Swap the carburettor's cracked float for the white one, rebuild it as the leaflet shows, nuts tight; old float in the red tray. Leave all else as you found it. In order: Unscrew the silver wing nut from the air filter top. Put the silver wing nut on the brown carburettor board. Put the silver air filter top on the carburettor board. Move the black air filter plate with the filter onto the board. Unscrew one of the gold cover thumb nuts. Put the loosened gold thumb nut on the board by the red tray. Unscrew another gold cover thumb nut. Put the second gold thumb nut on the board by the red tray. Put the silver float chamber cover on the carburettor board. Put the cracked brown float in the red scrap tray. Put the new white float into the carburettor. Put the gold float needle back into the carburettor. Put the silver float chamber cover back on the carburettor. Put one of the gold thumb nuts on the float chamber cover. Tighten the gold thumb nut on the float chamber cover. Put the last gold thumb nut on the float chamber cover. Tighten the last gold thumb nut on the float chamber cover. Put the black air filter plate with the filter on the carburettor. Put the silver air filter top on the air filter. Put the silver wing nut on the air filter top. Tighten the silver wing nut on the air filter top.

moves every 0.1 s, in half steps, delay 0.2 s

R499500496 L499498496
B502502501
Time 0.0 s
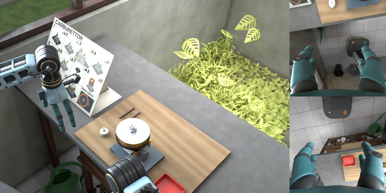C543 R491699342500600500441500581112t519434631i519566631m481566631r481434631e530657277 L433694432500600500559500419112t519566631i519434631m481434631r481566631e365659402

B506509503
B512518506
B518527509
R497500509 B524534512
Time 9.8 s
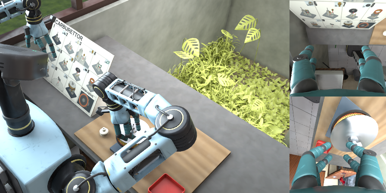C543 R496719432537592490527500596032t519477631i519525631m481523631r481477631e524654379 L398694520500600500572500431112t519566631i519434631m481434631r481566631e337659480

R508496547
R496484535
R493470519502494500500t500505500i500497501m500495500r500505500e488484510
R493464505504468510500e505488481
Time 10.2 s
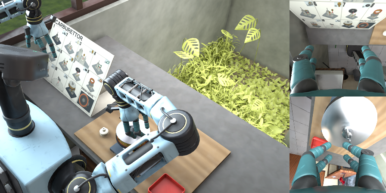C543 R501718439537592489528501596025t519477631i519519630m481523631r481477631e522655382 L399694520500600500572500431112t519566631i519434631m481434631r481566631e337659480

R490470502503438520500t500505500e519496458
R488482502499406531500t500505500i500497500m500495500r500505500e532516448
R487494506494386537500t500504499i500494498m500494498r500506498e534532452
R484504511488376538500t500516493i500476489m500476489r500524489e529542469
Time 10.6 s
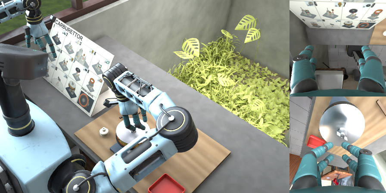C543 R499713440532595498505500600017t519482631i519516631m481518631r481482631e525654377 L398694520500600500572500431112t519566631i519434631m481434631r481566631e337659480

R484512515482376538500t500506498i500491497m500491497r500509497e519542491
R486516513481394530500t500513494i500481490m500480490r500520490e510538509
R488518510483420521500t500494503i500510504m500508504r500492504
R492512503492454512500
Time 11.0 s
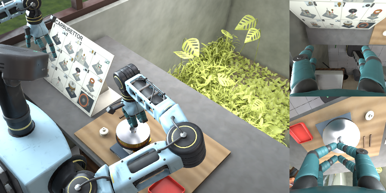C543 R496714443505600504431501573000t519492628i519504627m481506627r481494627e529660373 L399694520500600500572500431112t519566631i519434631m481434631r481566631e337659480

R496506501497478505500t500493503i500511504m500509504r500491504
Rt500497501i500506502m500505502r500495502
hold
hold
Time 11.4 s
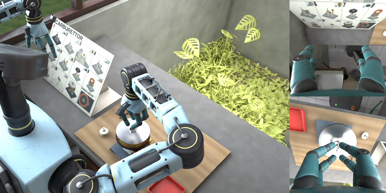C543 R495716444500600500418500557012t519486631i519514631m481514631r481486631e529663375 L399694520500600500572500431112t519566631i519434631m481434631r481566631e337659480

R502506498500522500500
R502514498500540500500
R501524496500538500500
R501528496t500504500i500496500m500495500r500505500
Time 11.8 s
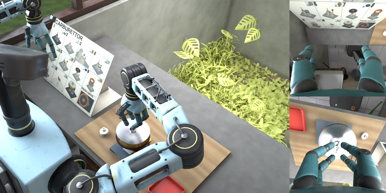C543 R495717444500600500424500565013t519486631i519515631m481514631r481486631e529663375 L399694520500600500572500431112t519566631i519434631m481434631r481566631e337659480

R501520496
R499510496t500504500i500495500m500495500r500505500
Rt500505500i500495500m500495500r500505500
Ri500495500m500495500r500505500
